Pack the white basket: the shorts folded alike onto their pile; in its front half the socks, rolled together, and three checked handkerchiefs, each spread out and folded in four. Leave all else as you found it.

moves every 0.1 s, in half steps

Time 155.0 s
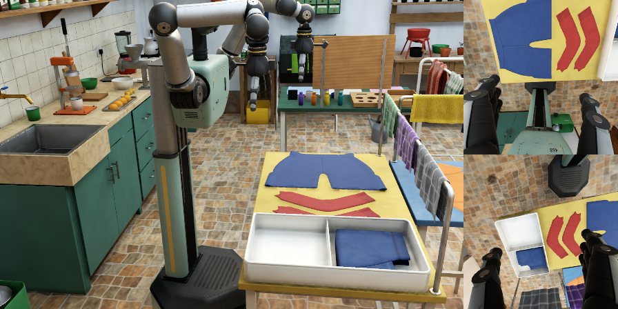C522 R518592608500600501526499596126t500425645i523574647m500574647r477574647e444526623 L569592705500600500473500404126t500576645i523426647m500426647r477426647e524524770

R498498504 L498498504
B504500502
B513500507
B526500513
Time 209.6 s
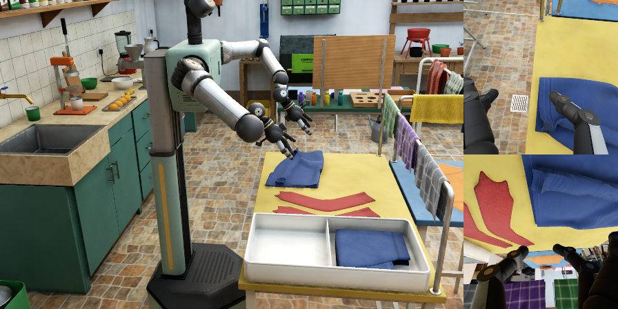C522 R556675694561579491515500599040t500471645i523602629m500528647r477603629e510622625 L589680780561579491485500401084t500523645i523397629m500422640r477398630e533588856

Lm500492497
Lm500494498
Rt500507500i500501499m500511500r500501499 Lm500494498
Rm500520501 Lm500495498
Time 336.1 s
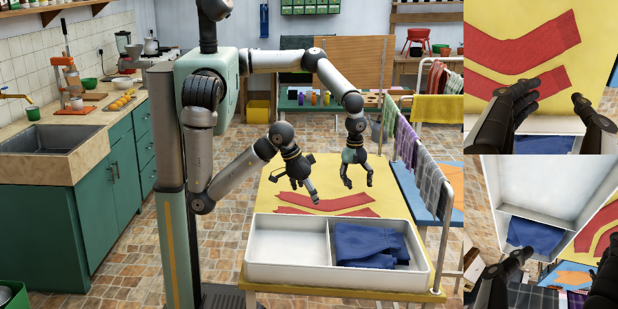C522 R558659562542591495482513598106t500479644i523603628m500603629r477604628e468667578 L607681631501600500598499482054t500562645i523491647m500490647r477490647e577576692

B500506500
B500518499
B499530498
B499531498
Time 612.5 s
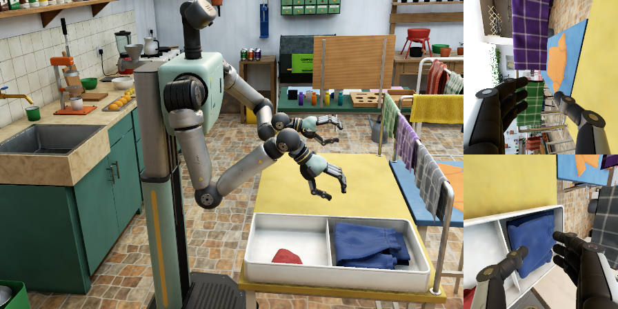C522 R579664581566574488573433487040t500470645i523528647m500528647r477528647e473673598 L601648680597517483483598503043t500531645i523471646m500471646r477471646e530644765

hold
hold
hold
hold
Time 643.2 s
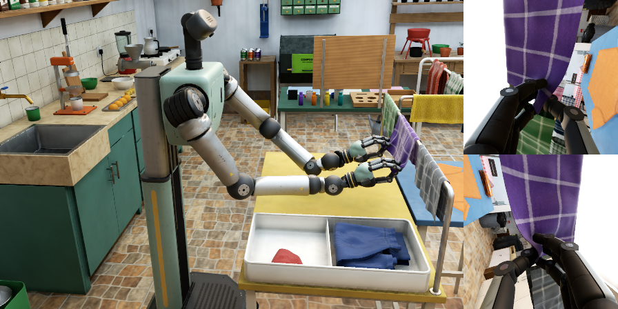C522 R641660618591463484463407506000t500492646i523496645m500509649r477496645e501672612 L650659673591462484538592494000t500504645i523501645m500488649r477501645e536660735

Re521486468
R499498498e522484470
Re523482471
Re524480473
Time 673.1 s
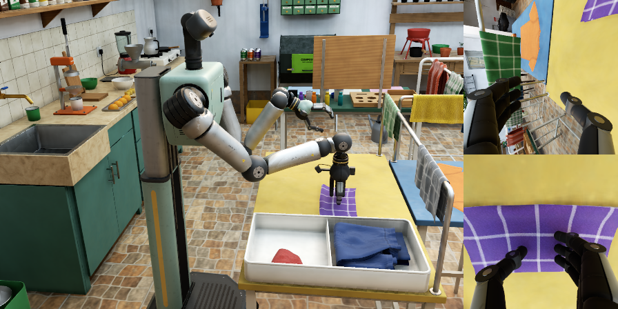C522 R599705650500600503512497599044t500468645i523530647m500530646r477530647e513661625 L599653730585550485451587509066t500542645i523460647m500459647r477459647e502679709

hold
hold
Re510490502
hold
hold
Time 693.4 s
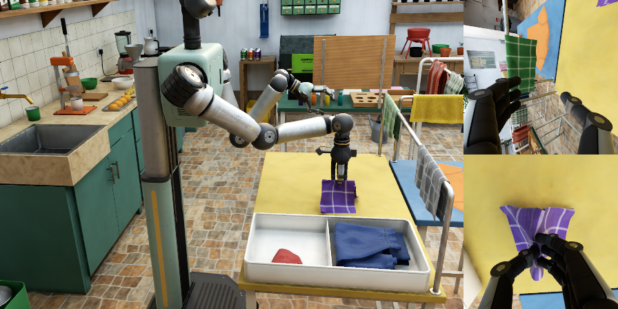C522 R599685650500600502512498599000t500489644i523501645m500507647r477499645e522630630 L599631730585550485451586509066t500542645i523460647m500459647r477459647e502660714

R496454498e501458502 L499454498e503458497
R496456498e500458503 L497458500e505458493
R496458498e499458506 L496460498e504456492
R496460498e499458506 L497458497e504458492
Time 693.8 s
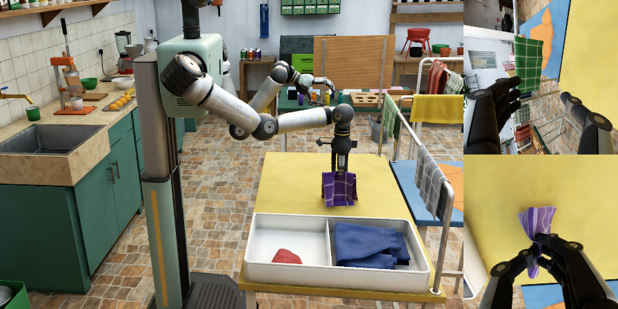C522 R599677650500600502512498599000t500489644i523501645m500507647r477499645e522621629 L599623730585550485451587509066t500542645i523460647m500459647r477459647e502651714

R496456498i500499500e503456503 L497454497e503458500
R496456498e501456504 L496456498e503458497
R497458497e501456504 L496458498e504456492
R496456498e501458504 L496456498e503458495
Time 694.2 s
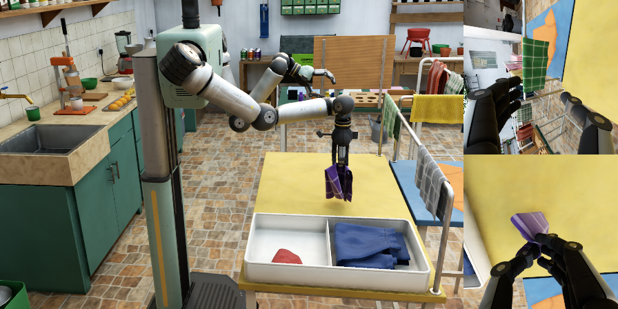C522 R599668650500600502512498599000t500489644i523500645m500507647r477499645e522612630 L599614730585550485451586509066t500542645i523460647m500459647r477459647e502642714

R496456498e500458503 L496456498e505458496
R496460498e499458506 L496460498e504454486
R496498498e499494506 L496498498e503492485
Re501514502 Le504518505
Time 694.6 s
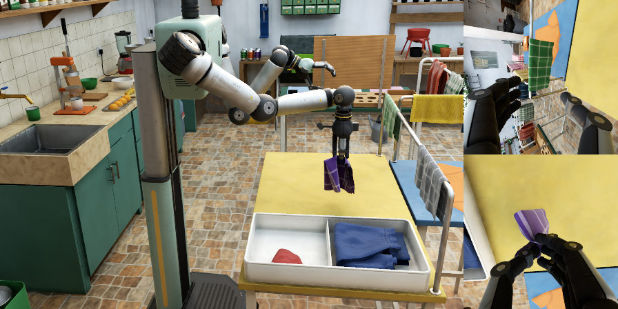C522 R599661650501600502512498599000t500489644i523500645m500507647r477499645e522606630 L598607730585550485451587509066t500542645i523460647m500459647r477459647e502635711

L500504497
hold
hold
hold
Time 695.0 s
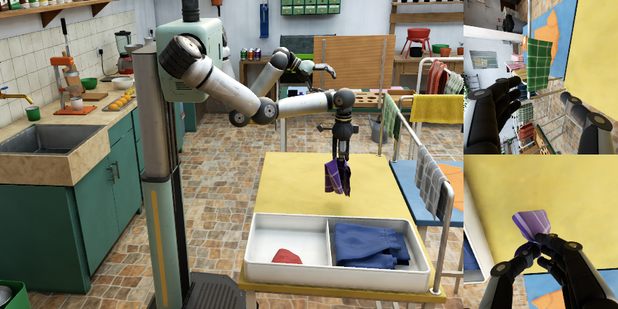C522 R599663650500600502512498599000t500489644i523500645m500507647r477499645e522608629 L599608730585550485451586509066t500542645i523460647m500459647r477459647e502638714

hold
hold
hold
hold
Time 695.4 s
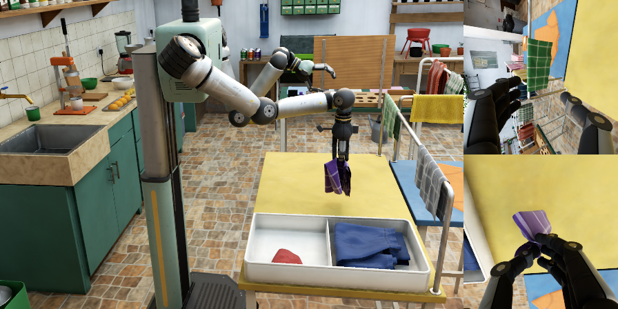C522 R599663650500600502512498599000t500489644i523500645m500507647r477499645e522608629 L599608730585550485451587509066t500542645i523460647m500459647r477459647e502638714

hold
hold
hold
hold
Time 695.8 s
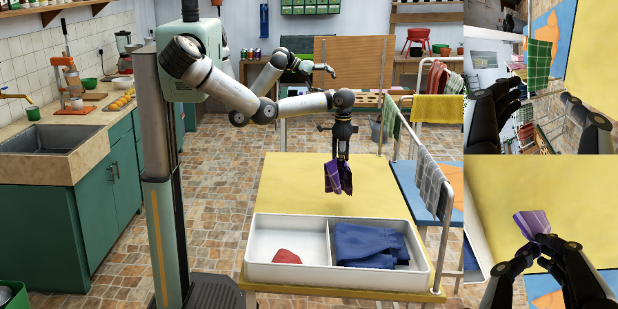C522 R599663650500600502512498599000t500489644i523500645m500507647r477499645e522608629 L599608730585550485451587509066t500542645i523460647m500459647r477459647e502638714

hold
R496496498
hold
hold
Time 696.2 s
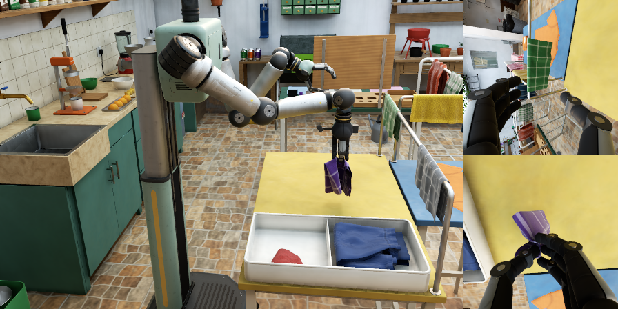C522 R599662650500600502512498599000t500489644i523500645m500507647r477499645e522608629 L599608730585550485451587509066t500542645i523460647m500459647r477459647e502638714

hold
hold
hold
hold
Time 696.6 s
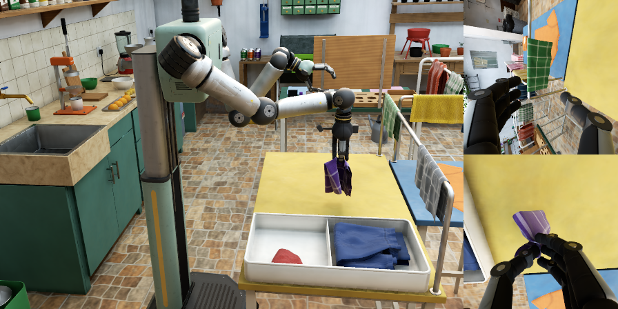C522 R599662650500600502512498599000t500489644i523500645m500507647r477499645e522608629 L599608730585550485451587509066t500542645i523460647m500459647r477459647e502638714

hold
hold
hold
hold
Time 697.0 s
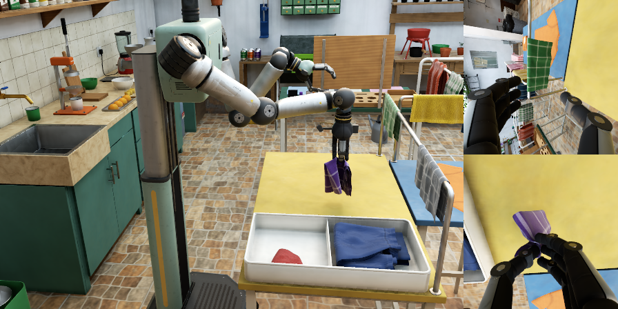C522 R599662650500600502512498599000t500489644i523500645m500507647r477499645e522608629 L599608730585550485451587509066t500542645i523460647m500459647r477459647e502638714

hold
hold
hold
hold
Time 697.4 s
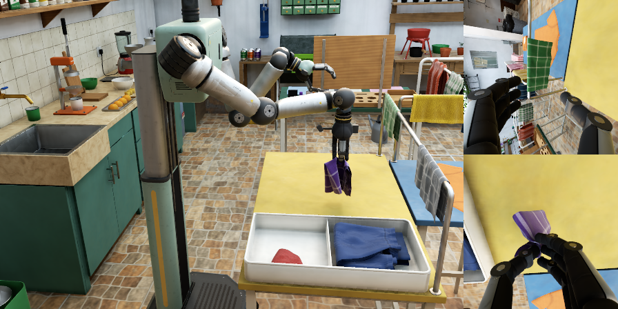C522 R599662650500600502512498599000t500489644i523500645m500507647r477499645e522608629 L599608730585550485451587509066t500542645i523460647m500459647r477459647e502638714

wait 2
R495496494
R488492479500506497500
R478490463499514493500e488532440
R472490456499516493500e479538429
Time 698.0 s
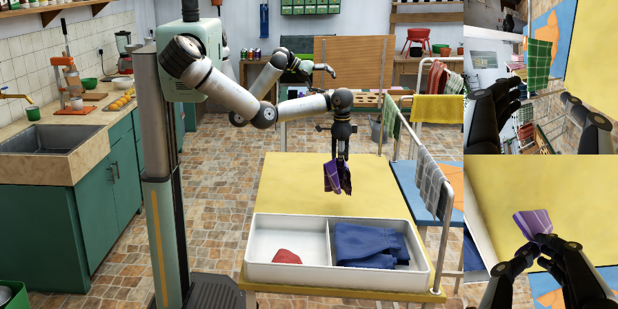C522 R598662647502600502516498599000t500489644i523500645m500507647r477499645e521612622 L599608730585550485451587509066t500542645i523460647m500459647r477459647e502638714

R469490455501516494500e472538433
R472490458501514494500e466538445
R472490461501514494500e464536452
R472488461499516493500e464532455
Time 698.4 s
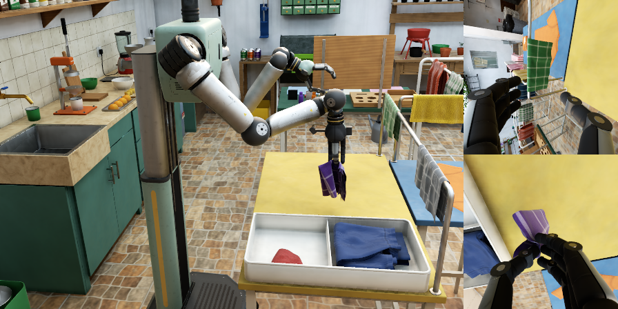C522 R591660637508600501528497596000t500489644i523500645m500507647r477499645e513620607 L599608729585550485451587509066t500542645i523460647m500459647r477459647e502638714

R472490461499516493500e465526459
R470492460499516496500e467524462
R470492463499516496500e467520465
R470494463499516493500e467516465
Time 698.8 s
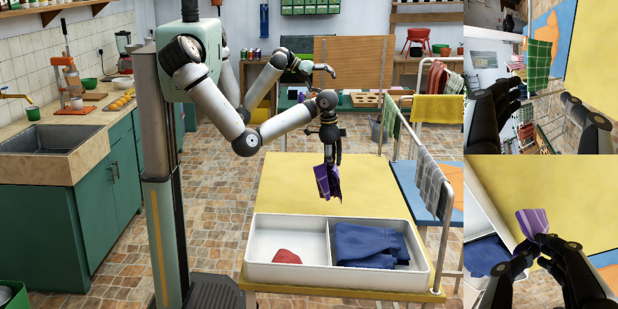C522 R585658628513599499540496592000t500489644i523500645m500507647r477499645e505626598 L599608729585550485451587509066t500542645i523460647m500459647r477459647e502638715

R470492463499516493500e468514464
R468494464501516494500e470512465
R467494465501516494500e470510465
R470494465503518495500e468510469
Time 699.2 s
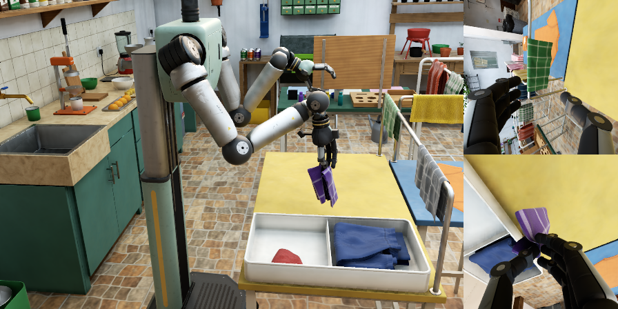C522 R580657621517598498550494587000t500489644i523500645m500507647r477499645e498629589 L599608729585550485451587509066t500542645i523460647m500459647r477459647e502638714

R467496465503522495500e466510473
R466496463503524495500e463510473
R464494465505522496500e463510476
R464494468505522496500
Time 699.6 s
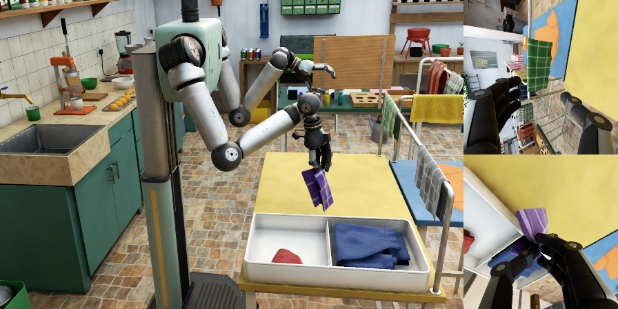C522 R572656612521598498564488576000t500489644i523500645m500507647r477499645e489631582 L599608729585550485451587509066t500542645i523460647m500459647r477459647e502638714

R464496468505522496500
R462496466505522496500t500507497
R464496468503522495500
R462496469503522495500
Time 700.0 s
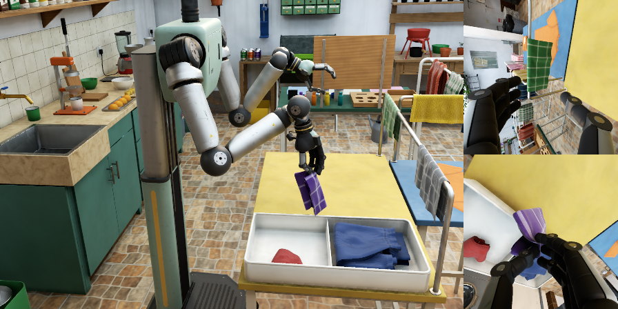C522 R564655605524597497576483563000t500489644i523500645m500507647r477499645e481631575 L599608729585550485451587509066t500542645i523460647m500459647r477459647e502638714

R461496470505522496500
R461496470505522496500
R460496473505522496500
R462498474505522496500
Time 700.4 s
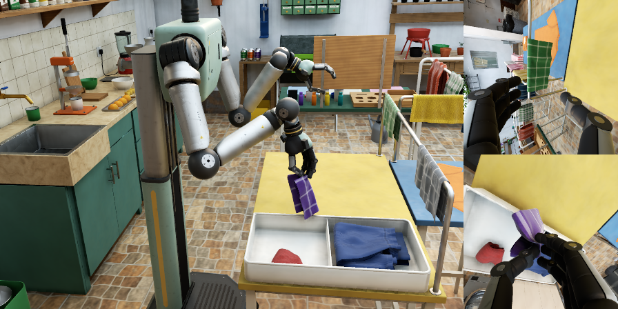C522 R557655599527596497584479550000t500490644i523500645m500507647r477499645e472631569 L599608729585550485451587509066t500542645i523460647m500459647r477459647e502638714

R462498474503524495500e466490471
R462498474505524496500
R461500477506522498500e462496487
R461500480506522498500e455502498
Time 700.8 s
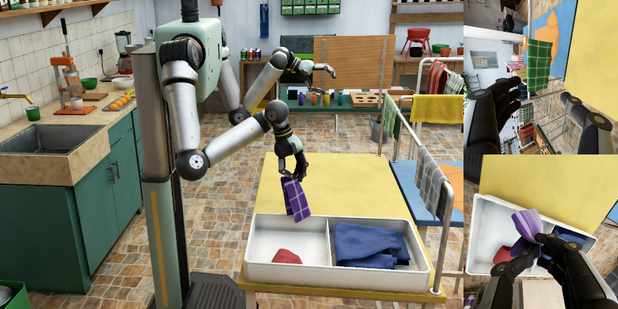C522 R549654593529596496590474534000t500490644i523500645m500507647r477499645e463629563 L599608729585550485451587509066t500542645i523460647m500459647r477459647e502638714

R461500480506524498500e456500497
R462502482504524499500e461498493
R459504481506524501500e458500498
R461506483507522499500e453504509
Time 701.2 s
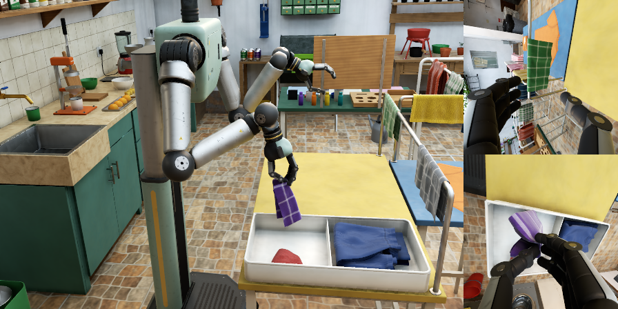C522 R541655588529596495595472516000t500490644i523500645m500507647r477499645e453629563 L599608729585550485451587509066t500542645i523460647m500459647r477459647e502638714

R461506483506524498500e453502509
R459506484506524498500e452502510
R458508485507524499500e451504519
R457508488507524499500e451502519
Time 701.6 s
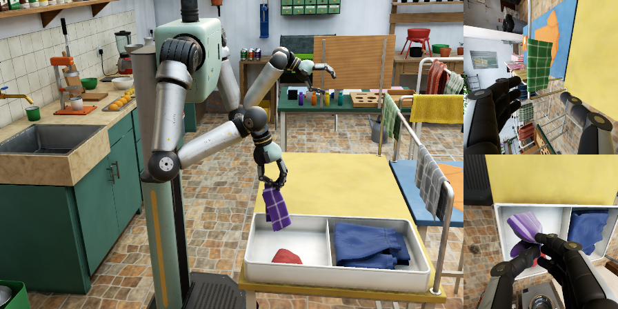C522 R532657584529596495596471497000t500490644i523500645m500507647r477499645e441630566 L599608729585550485451587509066t500542645i523460647m500459647r477459647e502638714

R463508489504520499500e457500519
R477504493503512500500
hold
R498498501500502500500
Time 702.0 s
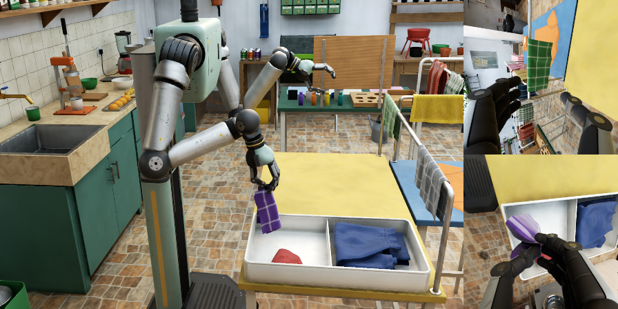C522 R526658582529596495594471484000t500490644i523500645m500507647r477499645e435630568 L598608729585550485451587509066t500542645i523460647m500459647r477459647e502638714

hold
hold
hold
hold
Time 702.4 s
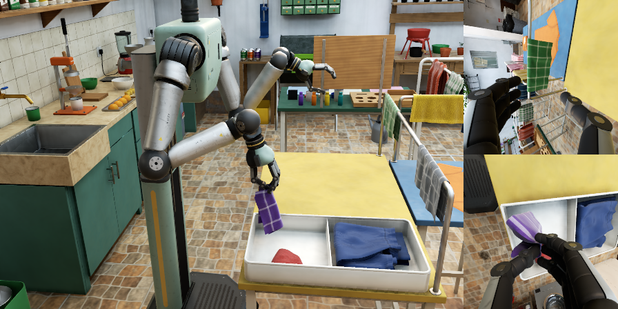C522 R526658582529596495594471483000t500490644i523500645m500507647r477499645e435629568 L599608729585550485451587509066t500542645i523460647m500459647r477459647e502638714

R498500504
hold
hold
hold
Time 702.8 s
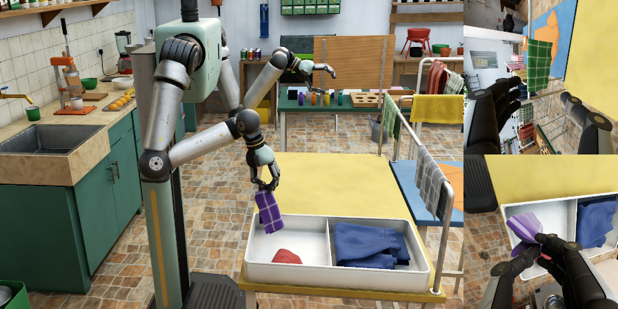C522 R526658582529596495594471483000t500490644i523500645m500507647r477499645e435629568 L599608729585550485451586509066t500542645i523460647m500459647r477459647e502638714

Ri500502500r500502500
hold
hold
Ri500502500r500502500
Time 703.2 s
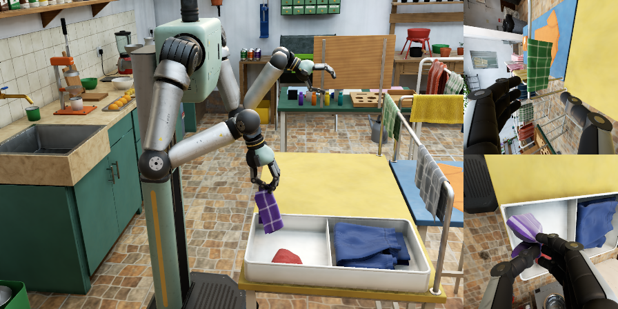C522 R526658582529596495594471483000t500490644i523502645m500507647r477501645e435629568 L599608729585550485451587509066t500542645i523460647m500459647r477459647e502638714

Ri500502500r500502500
Ri500503500r500502500
Ri500503500r500502500
Ri500503500r500502500
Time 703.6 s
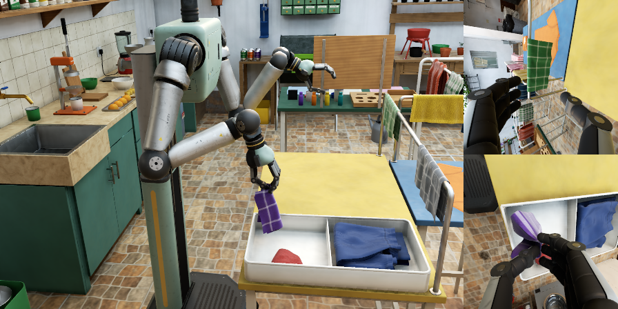C522 R526658582529596495594471483000t500490644i523504645m500507647r477503645e435629568 L599608729585550485451587509066t500542645i523460647m500459647r477459647e502638714

Ri500504501r500502500
Ri500504501r500503500
Ri500504501r500503500
Ri500504501r500503500
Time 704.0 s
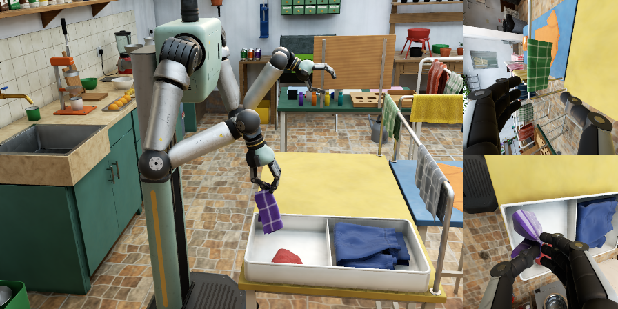C522 R526658582529596495594471483000t500490644i523508645m500507647r477505645e435629568 L599608729585550485451587509066t500542645i523460647m500459647r477459647e502638714

Ri500504501r500504501
Ri500504501r500504501
Rr500504501
Rr500504501
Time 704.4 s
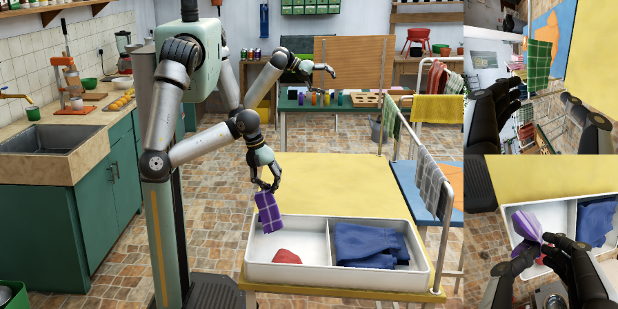C522 R526658582529596495594471483000t500490644i523512646m500507647r477509646e435629568 L599608729585550485451587509066t500542645i523460647m500459647r477459647e502638714

hold
hold
hold
Rr500501500
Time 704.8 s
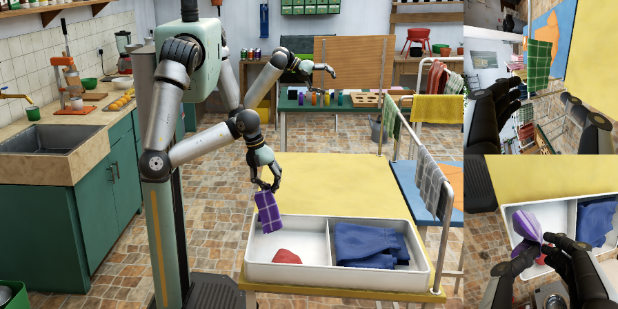C522 R526658582529596495594471483000t500490644i523513647m500507647r477512646e435629568 L599608729585550485451587509066t500542645i523460647m500459647r477459647e502638714

hold
hold
hold
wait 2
R488510502500496503500
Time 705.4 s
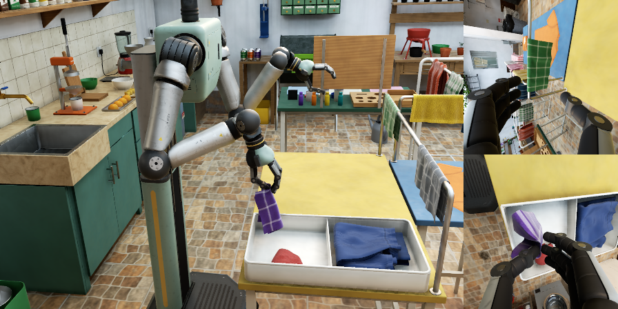C522 R526659582529596495594471484000t500490644i523513647m500507647r477513646e435629568 L599608729585550485451587509066t500542645i523460647m500459647r477459647e502638714

R479522499501492507500
R478526498500492510500
R481524495502492512500
R485524497502492512500
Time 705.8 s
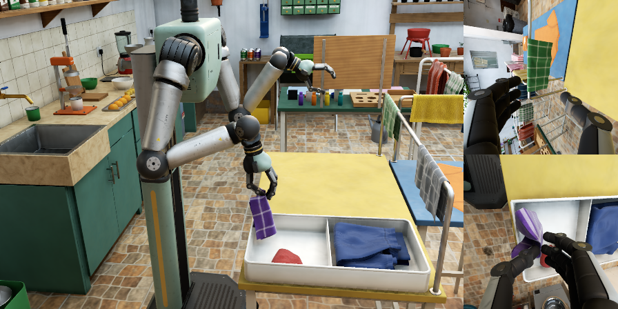C522 R522664581522597497597477489000t500490644i523513647m500507647r477513646e433630571 L599608729585550485451587509066t500542645i523460647m500459647r477459647e502638714

R489526499500494510500
R493524498500494510500
R496522498500492510500
R497522500500492510500
